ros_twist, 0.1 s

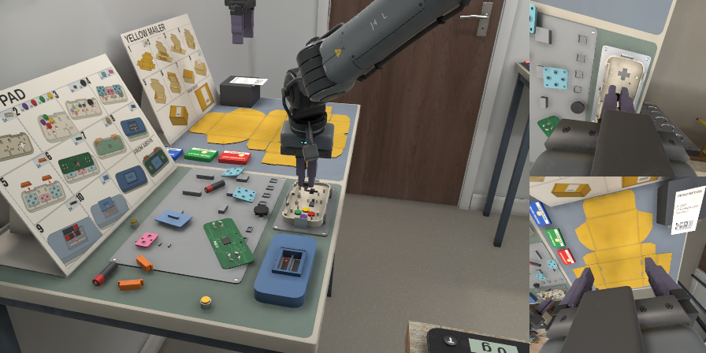R 369 -268 257, 0 0 -100, 0 -100 0, 94. L 117 157 58, 1 -24 -97, -100 -3 0, 9. Base. Camera 9 964 470, 21 -87 -45, -97 -24 0

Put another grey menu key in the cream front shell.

right_twist: {linear: {x: 0.000, y: 0.000, z: 0.000}, angular: {x: 0.00, y: 0.00, z: 0.00}}
right_gripper: {position: 0.094}
left_twist: {linear: {x: -0.038, y: -0.002, z: -0.027}, angular: {x: 0.00, y: 0.00, z: -0.09}}
left_gripper: {position: 0.007}
cmd_vel: {linear: {x: 0.000, y: 0.000}, angular: {z: 0.00}}
